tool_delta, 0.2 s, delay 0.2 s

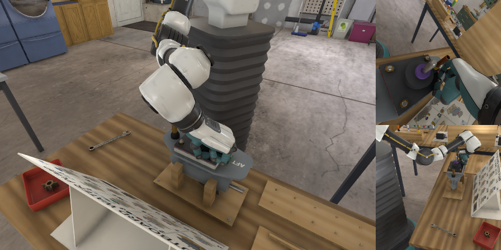R 64 373 349, 0 100 0, 100 0 3, 4, tips 18 34 106, 20 62 106, 6 43 71, -10 40 63, -21 39 57. Base. Camera 562, 1 61 79, 100 -1 0

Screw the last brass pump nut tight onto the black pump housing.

R501502499499500467496t500505498i499497499m500500502r500500502l500500502 B500500500
